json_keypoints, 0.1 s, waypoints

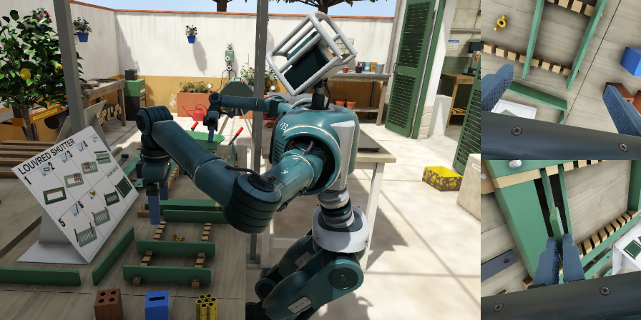R 483 -375 126, -7 64 -76, -20 74 64, 7. L 375 382 186, 0 0 -100, -27 96 0, 110. Base. Camera 43 1052 569, 19 -92 -34, -98 -21 3
{"right": {"points": [491.2, -452.0, 217.3, 485.7, -384.8, 117.2, 480.4, -365.0, 134.3]}, "left": {"points": [375.3, 382.3, 306.4, 357.6, 444.8, 186.4, 392.4, 319.6, 186.4]}, "base": [0.0, 0.0, 0.000]}

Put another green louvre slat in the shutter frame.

{"right": {"points": [491.0, -451.2, 219.0, 485.2, -382.8, 120.0, 481.3, -367.8, 132.6]}, "left": {"points": [375.1, 382.6, 306.3, 357.4, 445.1, 186.3, 392.2, 319.8, 186.4]}, "base": [-12.9, 41.6, -0.027]}
